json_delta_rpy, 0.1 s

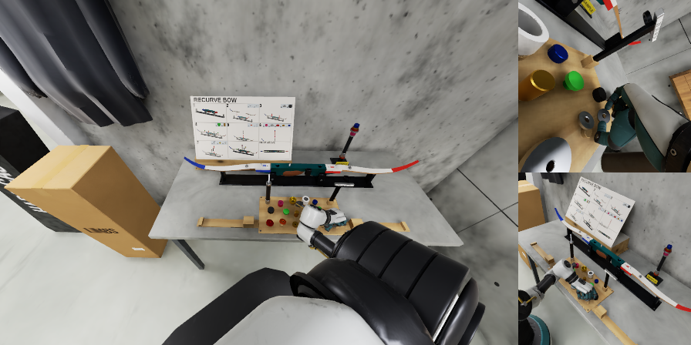R 159 -540 8, -36 -21 -91, 4 -98 21, 14, tips 17 26 107, 17 66 108, 6 43 70, -10 40 63, -21 39 56. Base. Head -34 47. Camera 55 -50 756, 56 -38 -73, -57 -82 0

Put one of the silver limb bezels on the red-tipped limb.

{"arm": {"position": {"x": -0.7, "y": 0.4, "z": 4.3}, "grip": 0.00, "middle": {"middle_x": 1.0, "middle_y": 0.0, "middle_z": -1.7}, "ring": {"ring_x": 0.0, "ring_y": -0.1, "ring_z": -1.5}}}
